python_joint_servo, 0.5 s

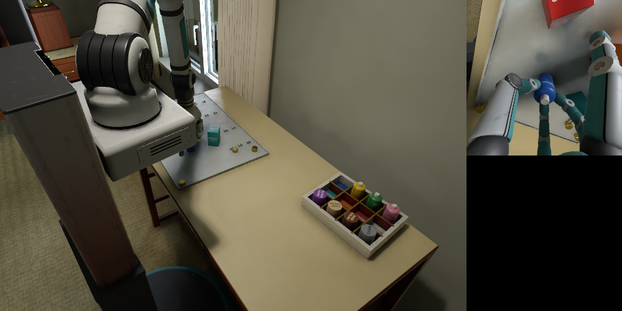R joints -43 55 118 1 7 74, 355 279 69, 0 0 -100, 85 -52 0, 32, tips 0 -24 145, 102 -33 138, 14 20 146, -14 19 145, -97 -32 142. Torso joints 899. Base. Camera -123 -594 799, 48 60 -64, 78 -62 0
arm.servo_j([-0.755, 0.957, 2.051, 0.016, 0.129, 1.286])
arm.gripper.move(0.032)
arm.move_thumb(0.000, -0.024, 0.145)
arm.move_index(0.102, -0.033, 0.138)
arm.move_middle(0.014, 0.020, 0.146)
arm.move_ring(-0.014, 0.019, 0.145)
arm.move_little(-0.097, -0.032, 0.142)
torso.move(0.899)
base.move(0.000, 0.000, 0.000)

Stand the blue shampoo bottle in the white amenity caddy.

arm.servo_j([-0.669, 0.892, 2.103, 0.016, 0.144, 1.186])
arm.gripper.move(0.018)
arm.move_thumb(0.000, -0.014, 0.141)
arm.move_index(0.090, -0.029, 0.144)
arm.move_middle(0.009, 0.011, 0.142)
arm.move_ring(-0.009, 0.013, 0.142)
arm.move_little(-0.100, -0.032, 0.139)
